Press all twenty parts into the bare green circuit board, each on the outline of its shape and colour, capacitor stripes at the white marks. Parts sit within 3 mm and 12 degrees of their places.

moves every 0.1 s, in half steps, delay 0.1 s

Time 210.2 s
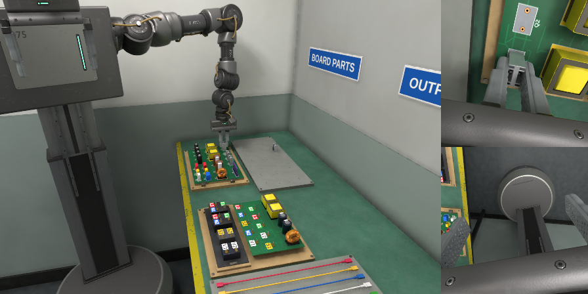C524 R427522390500600500413500450110e361433405 L504634543500600500402500481015e510503560

L498532500
L498534500
L498532500
L498518500
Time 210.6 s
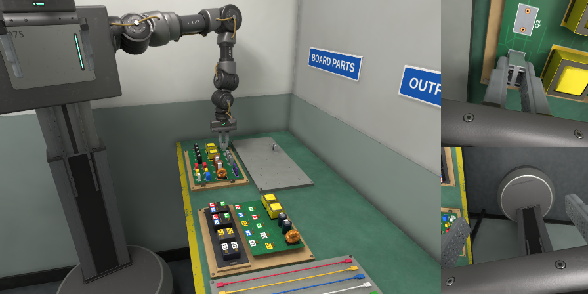C524 R426522389500600500413500450110e361433405 L504634543501600500402501481015e510504560

L498506500
L498504500
L498502500
hold
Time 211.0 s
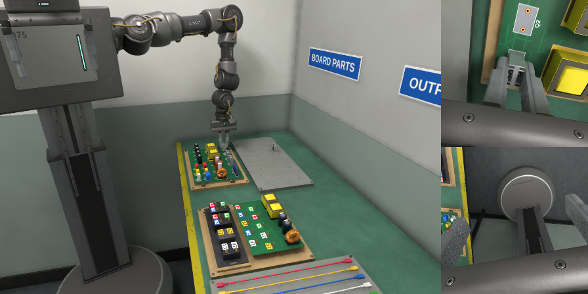C524 R427522390500600500413500450110e361433405 L504634543500600500402500481015e510503560

hold
L498502500500500502510
hold
hold
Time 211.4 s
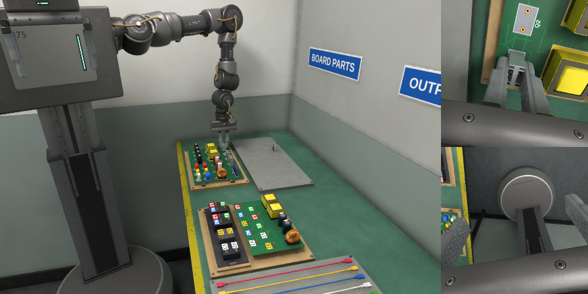C524 R427522390500600500413500450110e361433405 L504634543500600500402500481015e510503560

L500502500
L500498500
L500490500
L500476500
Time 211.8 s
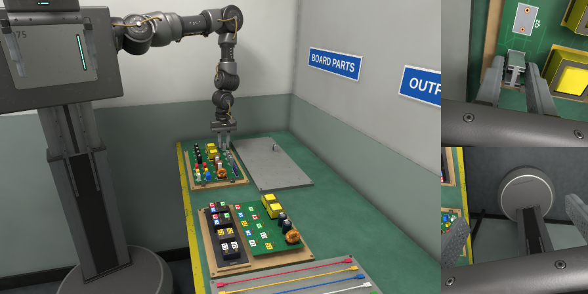C524 R427522390500600500413500450110e361433405 L504634543500600500402500481025e510504560

L504454499
L513438498500500500505
L541438498
L572452496
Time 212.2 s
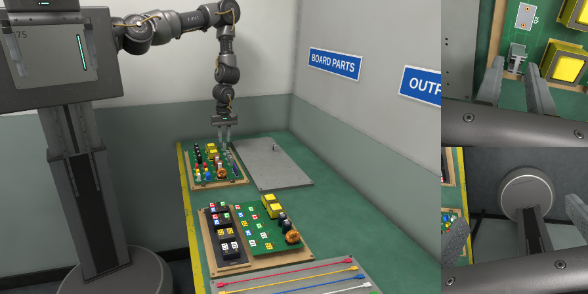C524 R427522390500600500413500450110e361433405 L505626543500600500402500481025e507496563

L599474494e498494502
L612490492e509516494
L614500493
L611502494
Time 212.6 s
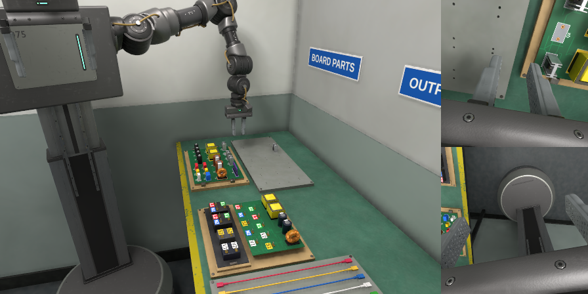C524 R427522390500600500413500450110e361433405 L523619542500600500402500481030e506493564

L609500494
L607500493
L601510494
L589524494
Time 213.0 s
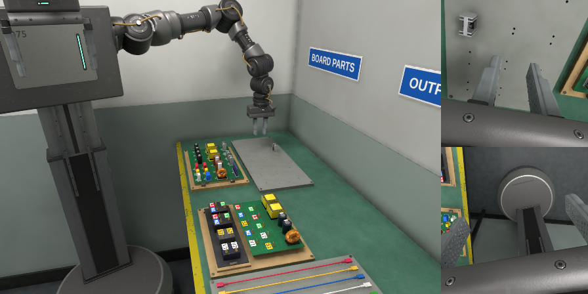C524 R427522390500600500413500450110e361433405 L547619542499600499402499481030e511501558

L566538495
L539544498
L516536501
L504522501
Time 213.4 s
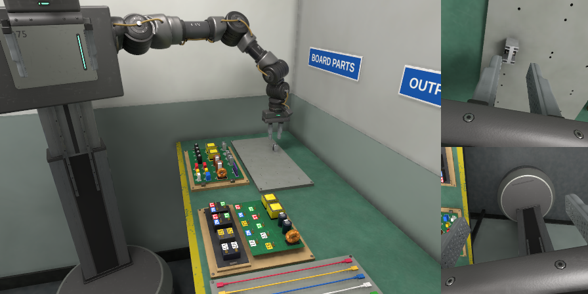C524 R427522390500600500413500450110e361433405 L561626541499600499402499481030e516512551

L500510502
hold
hold
hold
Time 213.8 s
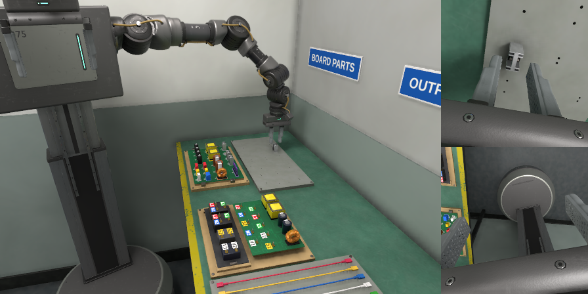C524 R427522390500600500413500450110e361433405 L561629541500600500402500481030e517515550

L500506498
L498512498
L498522498
L500526500
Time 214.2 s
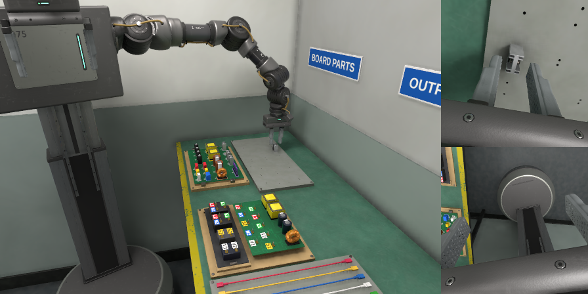C524 R427522390500600500413500450110e361433405 L561630541500600500402500481030e517516549

L500526500
L500520500
L500512500
L498508500
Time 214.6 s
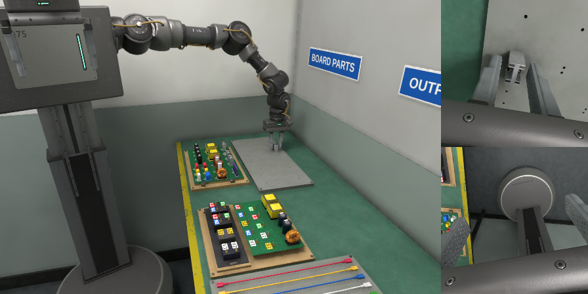C524 R427522390500600500413500450110e361433405 L562635541500600500402500481030e518520547

hold
hold
hold
L500500500500500498470
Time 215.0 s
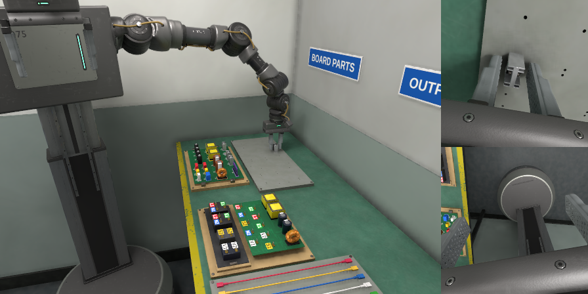C524 R427522390500600500413500450110e361433405 L561636541500600500402500481030e518521547

hold
hold
hold
L500492500
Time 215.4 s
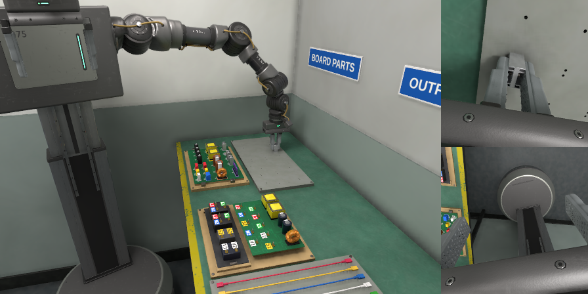C524 R427522390500600500413500450110e361433405 L562637541501600500402501481015e518521547

L500482500
L486470497
L460464494
L433466490
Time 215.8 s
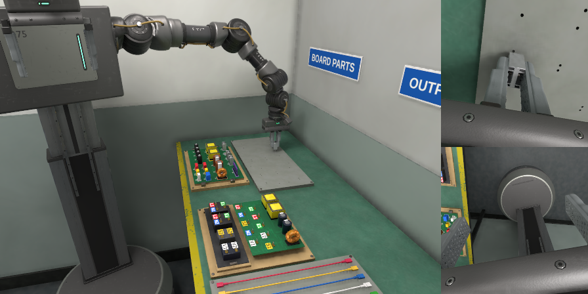C524 R427522390500600500413500450110e361433405 L560633540501600500402501481015e517517548

L405480487
L389492483500500502500
L385498483e482470527
L387500483e486476520
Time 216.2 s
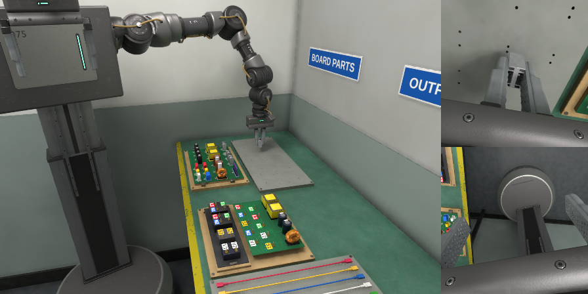C524 R427522390500600500413500450110e361433405 L540629537501600500402501481015e514506555

L388500481e489482514
L393500484
L404500482
L417500487
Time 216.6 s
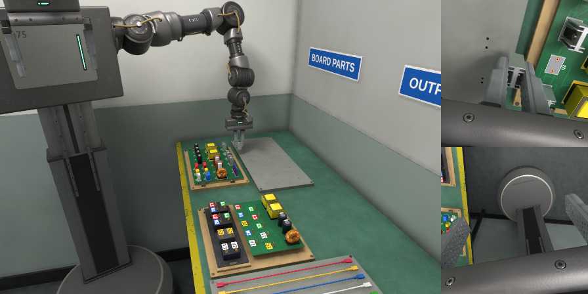C524 R427522390500600500413500450110e361433405 L518629533500600500402500481015e511502558

L436500491
L460506494
L482514496
L496514499
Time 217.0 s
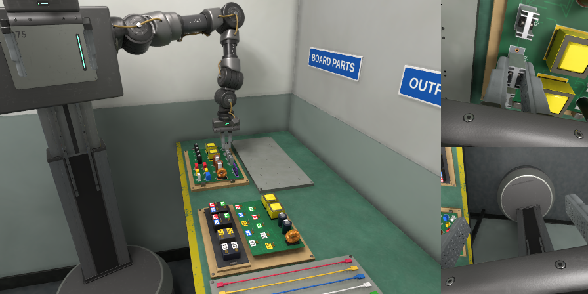C524 R427522390500600500413500450110e361433405 L506630531500600500402500481015e512503558

hold
hold
hold
L500502500
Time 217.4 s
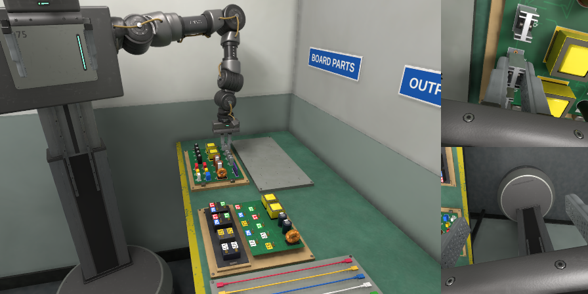C524 R427522390500600500413500450110e361433405 L506631531500600500402500481015e512504557

L500504500
L500508500
L500512500
L500520500
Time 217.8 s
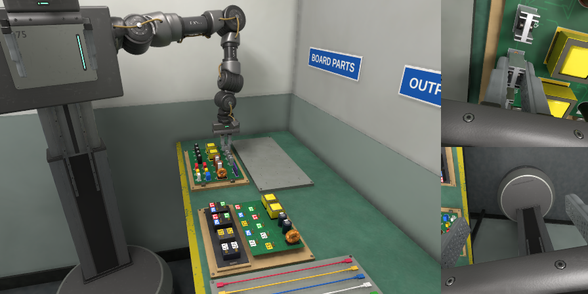C524 R427522390500600500413500450110e361433405 L506633531500600500402500481015e513505557

L500524500
L500524500
L500530500
L500532500
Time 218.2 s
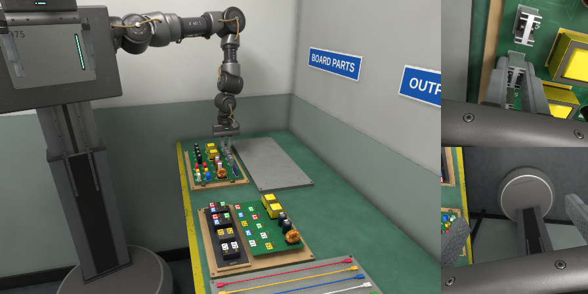C524 R426522389500600500413500450110e361433405 L506634531500600500402500481015e513507556

L500530500
L500518500
L500504500
L500502500
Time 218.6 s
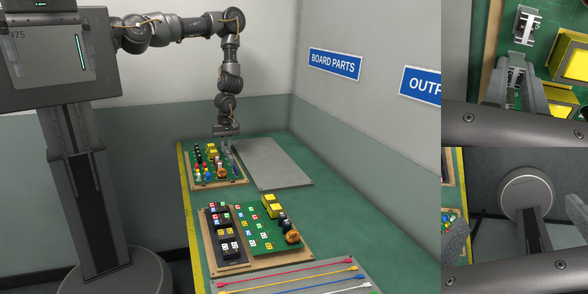C524 R426522389500600500413500450110e361433405 L506634531500600500402500481015e513507556

hold
hold
hold
L500502500500500500510
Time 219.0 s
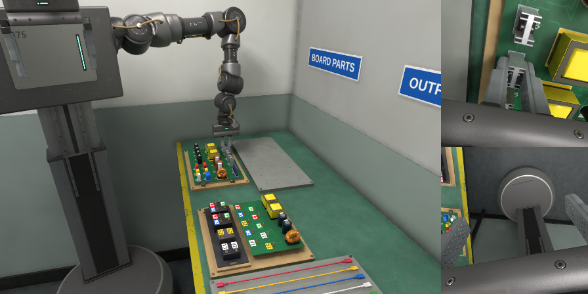C524 R427522390500600500413500450110e361433405 L506634531500600500402500481015e513507556

hold
hold
hold
L498496498
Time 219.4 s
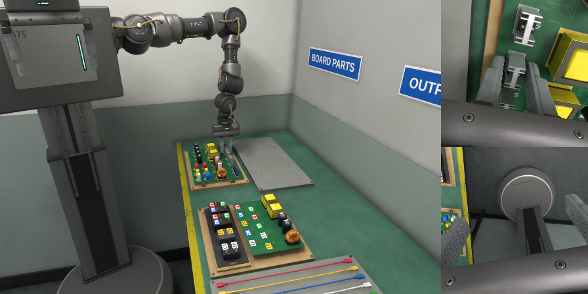C524 R427522390500600500413500450110e361433405 L506634531500600500402500481025e513507556

L498488498
L500474500
L500450500
L500424498500500500540
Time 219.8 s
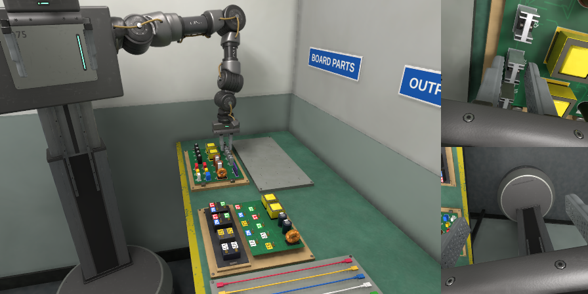C524 R427522390500600500413500450110e361433405 L506631531500600500402500481025e513505557

L500404488500498500540e465430532
L501394476500500500540
L503396456500500500540
L506406440500500500540
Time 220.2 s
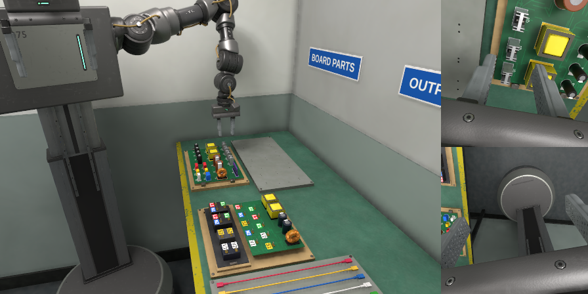C524 R427522390500600500413500450110e361433405 L507611528501600500402501480049e506491562

L510420420502500500540
L513436407502500500539
L512456400
L510472400
